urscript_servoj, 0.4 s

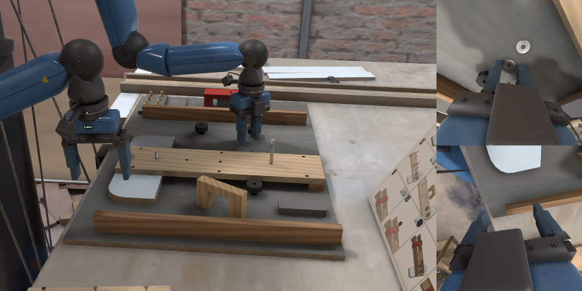R joints -13 -17 133 0 -113 -95, 321 -160 924, 6 2 -100, 95 31 6, 90. L joints 9 8 92 0 -100 -46, 480 277 837, -1 0 -100, -61 -79 0, 33. Torso joints 735. Base. Camera 829 -846 1411, -32 83 -46, 93 37 2
servoj([-0.2255, -0.2911, 2.3169, 0.0020, -1.9635, -1.6599]) # right
rq_move(10) # right
servoj([0.1492, 0.1376, 1.5992, -0.0035, -1.7413, -0.8035]) # left
rq_move(167) # left
set_torso([0.735])
set_base([0.000, 0.000, 0.0000])

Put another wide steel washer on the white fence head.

servoj([0.1494, 0.1361, 1.5586, -0.0036, -1.6972, -0.8034]) # left
